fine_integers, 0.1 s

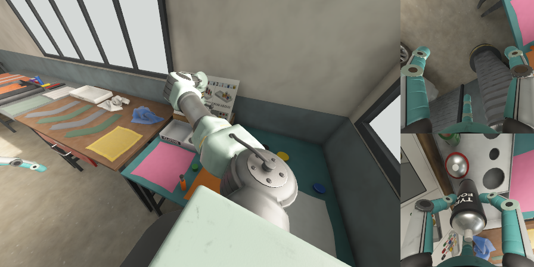R 425 -681 160, -1 0 -100, 62 78 0, 45, tips 0 -30 146, 28 16 146, -25 15 146. L 550 45 348, 0 0 -100, 0 -100 0, 142, tips 0 82 147, 71 -41 147, -71 -41 147. Base. Head -60 42. Camera 69 -77 664, 37 -64 -67, -87 -50 0
42467,-68075,16033,-10270,-29589,11,4513,0,-2961,14641,2840,1637,14610,-2519,1498,14564,54954,4451,34799,-31404,-41,6,14210,0,8201,14657,7109,-4105,14653,-7109,-4105,14653,0,0,0,-10471,7321

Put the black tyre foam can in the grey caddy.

42518,-68138,15485,-10273,-29646,55,3023,0,-516,13586,0,-198,13018,175,-146,13037,55001,4598,34747,-31422,-47,5,14210,0,8201,14656,7109,-4105,14653,-7109,-4105,14653,-3,7,1,-10468,7321
